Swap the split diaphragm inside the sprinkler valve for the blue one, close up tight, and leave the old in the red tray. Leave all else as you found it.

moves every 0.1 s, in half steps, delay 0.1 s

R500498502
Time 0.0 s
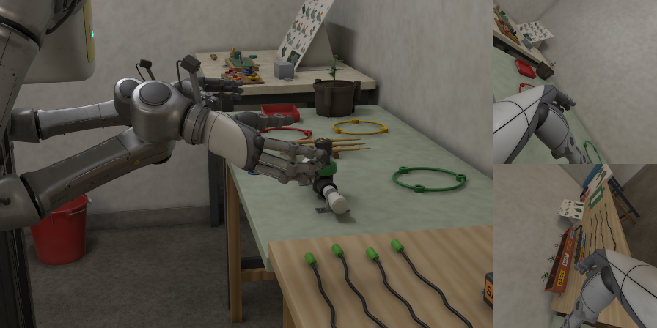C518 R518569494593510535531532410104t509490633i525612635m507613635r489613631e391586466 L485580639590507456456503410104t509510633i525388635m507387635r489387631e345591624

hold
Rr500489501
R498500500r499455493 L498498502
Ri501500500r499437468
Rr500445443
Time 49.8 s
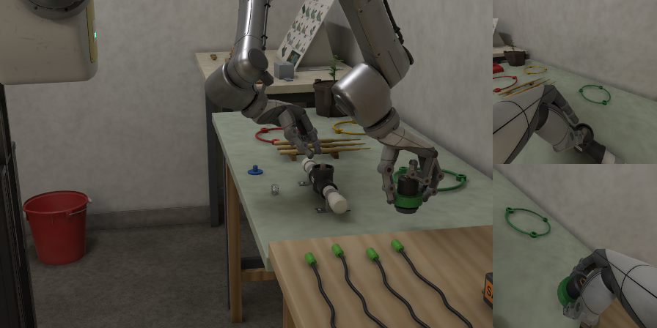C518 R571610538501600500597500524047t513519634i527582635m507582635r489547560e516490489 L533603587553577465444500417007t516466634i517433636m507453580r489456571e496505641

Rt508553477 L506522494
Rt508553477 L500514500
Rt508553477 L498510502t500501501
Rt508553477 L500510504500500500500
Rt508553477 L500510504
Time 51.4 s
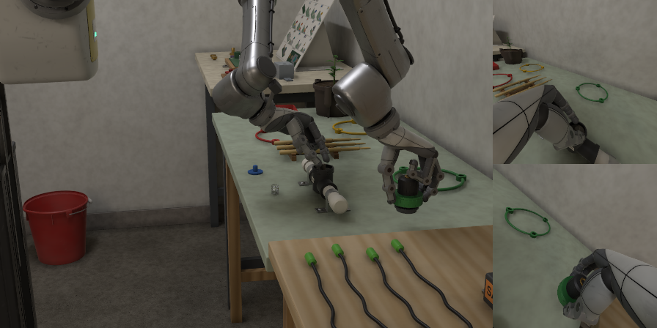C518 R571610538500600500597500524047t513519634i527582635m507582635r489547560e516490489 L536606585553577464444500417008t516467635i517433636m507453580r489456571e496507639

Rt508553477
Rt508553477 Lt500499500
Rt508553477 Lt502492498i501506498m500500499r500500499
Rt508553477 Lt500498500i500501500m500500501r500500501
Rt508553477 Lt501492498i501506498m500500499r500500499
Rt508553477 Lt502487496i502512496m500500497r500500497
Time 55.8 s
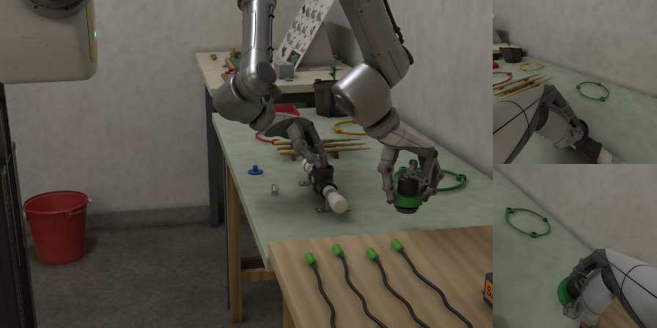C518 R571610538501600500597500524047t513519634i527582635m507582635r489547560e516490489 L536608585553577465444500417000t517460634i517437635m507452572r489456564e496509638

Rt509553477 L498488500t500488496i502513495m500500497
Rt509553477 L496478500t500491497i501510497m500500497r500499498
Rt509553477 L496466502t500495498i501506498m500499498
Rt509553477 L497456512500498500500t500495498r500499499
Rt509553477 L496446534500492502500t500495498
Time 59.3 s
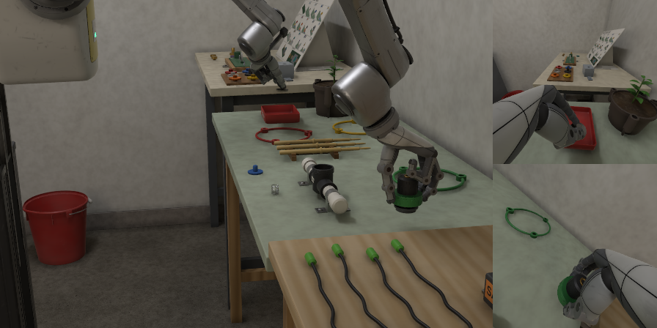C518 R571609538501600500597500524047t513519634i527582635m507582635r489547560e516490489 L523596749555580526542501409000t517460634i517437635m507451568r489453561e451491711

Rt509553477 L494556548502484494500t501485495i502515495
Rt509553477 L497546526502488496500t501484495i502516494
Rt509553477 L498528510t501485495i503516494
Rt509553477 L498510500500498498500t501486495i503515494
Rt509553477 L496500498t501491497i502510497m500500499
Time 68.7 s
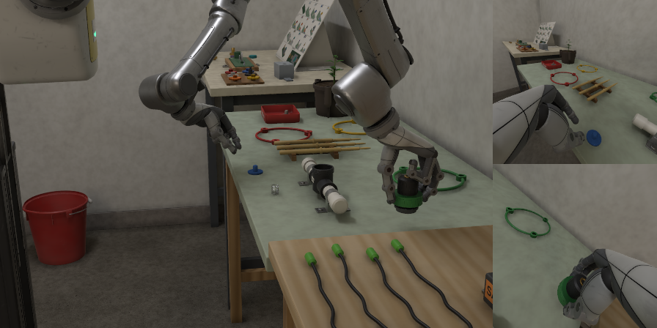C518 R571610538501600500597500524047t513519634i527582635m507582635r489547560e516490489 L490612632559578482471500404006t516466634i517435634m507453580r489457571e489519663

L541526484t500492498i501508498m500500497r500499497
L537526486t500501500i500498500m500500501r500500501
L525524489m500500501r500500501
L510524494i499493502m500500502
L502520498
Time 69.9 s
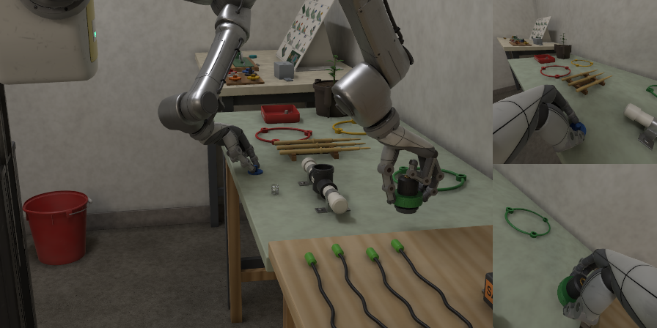C518 R571610538500600500597500524047t513519634i527582635m507582635r489547560e516490489 L500622628559578482471500404007t516466634i517433636m507453580r489456571e489524660

hold
Li501505500
Lt500501500i500502500
Lt500495498i500507497m500500499r500500499
Lt501488496i501512495m500500496r500500497
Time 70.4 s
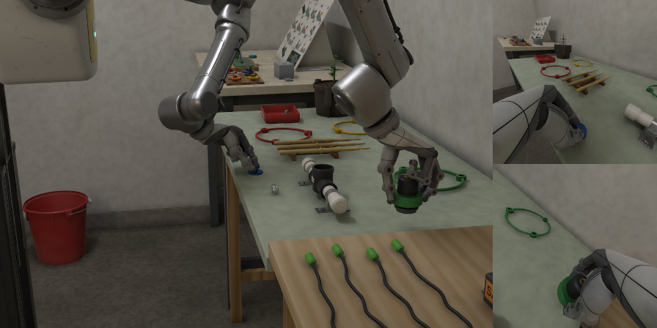C518 R571610538500600500597500524047t513519634i527582635m507582635r489547560e516490489 L500622628559578482471500404002t516463634i518437636m507453580r489456571e489524660

Lt502482494i503516494
Lt502483494m500500497r500500497
Lt501484495m500500497r500500497
L498496500t501484495m500500497r500500497
L498488500t501485495m500500497r500500497
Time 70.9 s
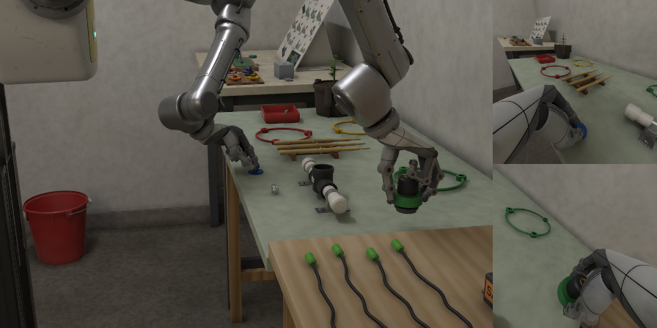C518 R571610538500600500597500524047t513519634i527582635m507582635r489547560e516490489 L500622628559578482471500404000t517461634i519439635m507453575r489456567e489524660

L498476500t501485495i501515494m500500497r500499497
L502460496500502500500t501485495m500500497r500499497
L507444488500506500500t502485495m500500497r500499497
L513426479500510500500t501487496i502512495m500500497
L521416471500512500500t500492497i501507497m500500497r500499498
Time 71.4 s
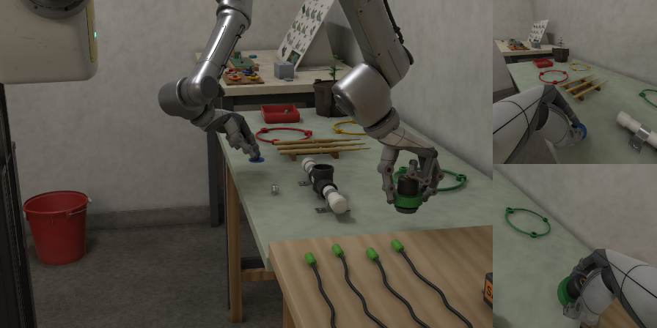C518 R571610538500600500597500524047t513519634i527582635m507582635r489547560e516490489 L501610625558579480467500406000t517461634i517439635m507452570r489455562e491512660

L530418459500514500500t500493498i501506498m500499498
L534428450500514500500t500494498i501506498r500498499
L543446438500516500500t500494498r500499500e508436464
L550466428500516500500t500493498i501508498e508458458
L554484425500514498500t500494498i501507498e508482460
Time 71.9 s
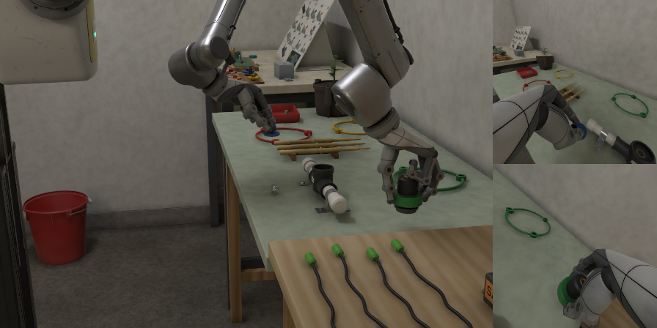C518 R571610538500600500597500524047t513519634i527582635m507582635r489547560e516490489 L511594612555579473456500410001t517462634i517438635m507452568r489453560e493496655

L554496425498514498500t500493498e508496458
L547508432498514500500t501491498i502509497
L539516446498512500500t501489497i502511496
L524520467498508498500t501487496i502512495
L509518486500506498500t501486495i502514495
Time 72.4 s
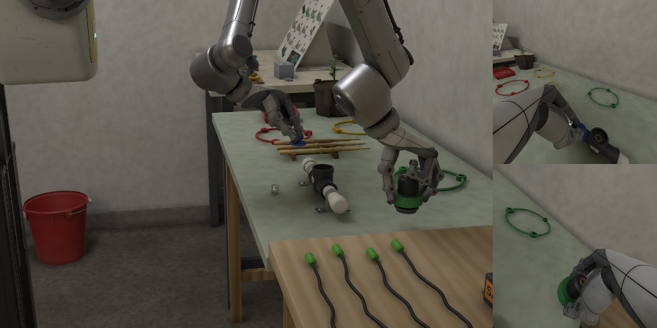C518 R571610538500600500597500524047t513519634i527582635m507582635r489547560e516490489 L524596593552579467446500416000t517462634i518439635m507452568r489453561e495495644

L500512498t501488496i502512496
Lt500493498i501506498m500500499r500500499
Lt500494498
Lt500494498m500500501r499500500
Lt500494498m500500501r500500501
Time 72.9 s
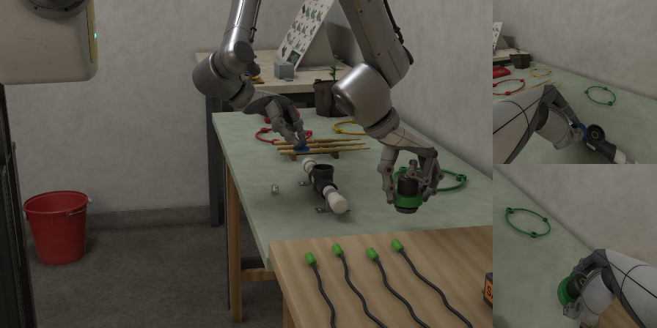C518 R571610538501600500597500524047t513519634i527582635m507582635r489547560e516490489 L525598592552578466444500417001t517462634i518438635m507452568r489453560e495498642

Lt500493498
hold
hold
L508504494
L519510487
L533518478
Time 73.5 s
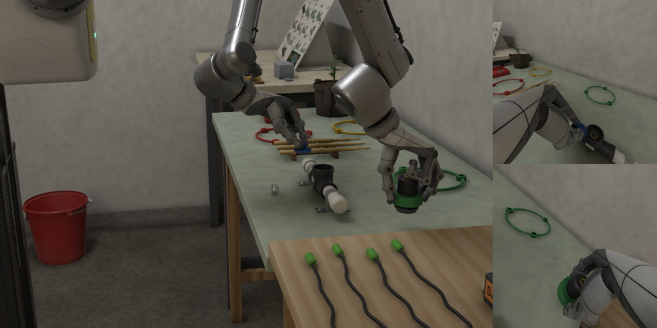C518 R571610538501600500597500524047t513519634i527582635m507582635r489547560e516490489 L526599591552578466444500417001t517462634i518438635m507452568r489453561e495498642

L543522472
L537518476t500492498i501507498
L525512485t500491497i501509497
L510510492t500489496i501510496
L500508500t500494498i501506498m500500499
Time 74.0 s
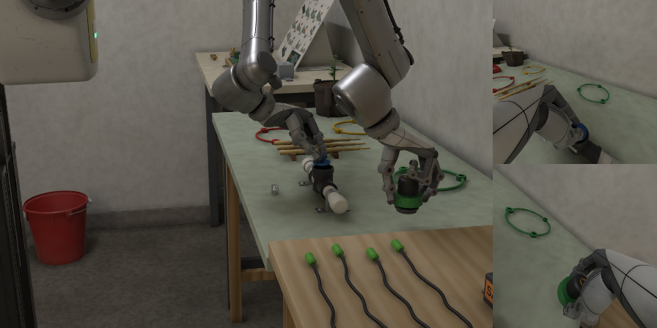C518 R571610538500600500597500524047t513519634i527582635m507582635r489547560e516490489 L536604585552579466444500417000t517461634i517438635m507452568r489453561e496504637

L498508502t500494498i501506498
L498510502t500494498m499500500
L498512502t500494498m500500501
L496510502t500494498
L496506500t500493498i501509497
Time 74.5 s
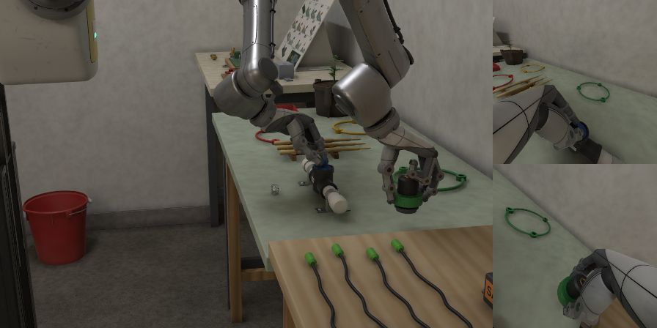C518 R571610538500600500597500524047t513519634i527582635m507582635r489547560e516490489 L536607585552578466444500417000t517461633i517438635m507452568r489453561e496506637

Lt499496499i501505499
Lt499496499i501505498
Lt499494499i501507498m500500499
Lt500495499i501506498
Lt500498500i500502500m500500499
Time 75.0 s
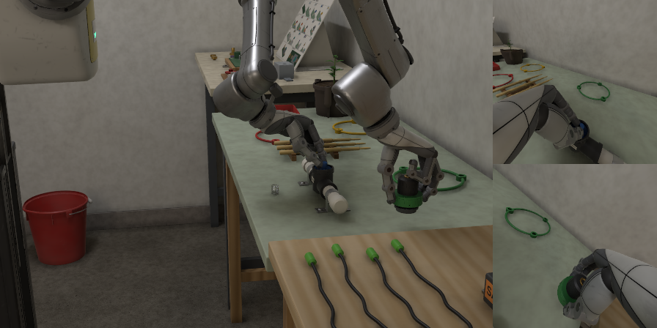C518 R571610538501600500597500524047t513519634i527582635m507582635r489547560e516490489 L535607585552578466444500417000t517459633i518440635m507452568r489453561e496506637

Lt500501500i500499500m500500501
Lm500500501
Lt500502500i500499500
Li500499500
Lt499504500i499496500
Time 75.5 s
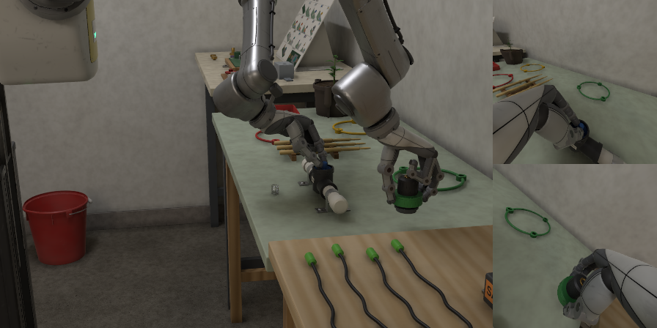C518 R571610538500600500597500524047t513519634i527582635m507582635r489547560e516490489 L535608585552578466444500417000t517461633i518439635m507451569r489453561e496506637

Lt499506500i499492500m500500502r500501503
Lt499506500i499490500m500501507r500502506
Lt499507501i499494501m500500505r500503507
L496498502t498508502m500500503r500502506
L496492502t498509502m499502504r500501504
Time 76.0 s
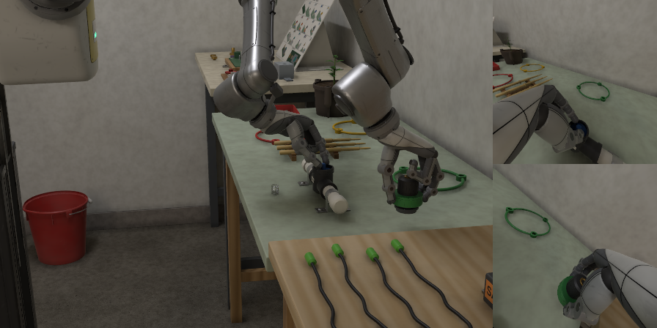C518 R571610538500600500597500524047t513519634i527582635m507582635r489547560e516490489 L536607585552578466444500417006t516464633i517431635m507452574r489456567e496506637

L496486502t498509502r500500503
L498476502t499509501m500501504
L498466502t500501500m500500502
L498468502t501497500m500499502
L498478502t501495500i500501500
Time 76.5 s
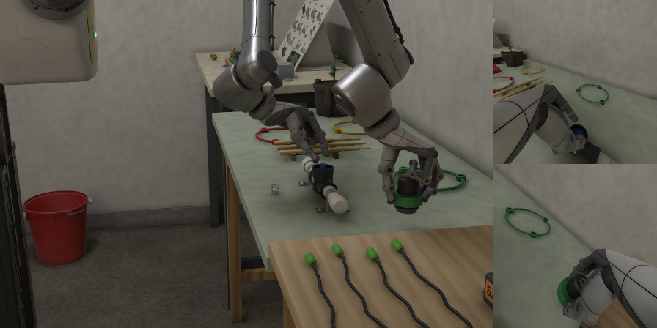C518 R571610538500600500597500524047t513519634i527582635m507582635r489547560e516490489 L535602585552578466444500417015t515473635i516429636m507454579r489456571e496503638

hold
hold
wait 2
Lt500501500i500498500m500500501
Lt498510502i500487502m499499513
Lt496524502i502474502m498486536
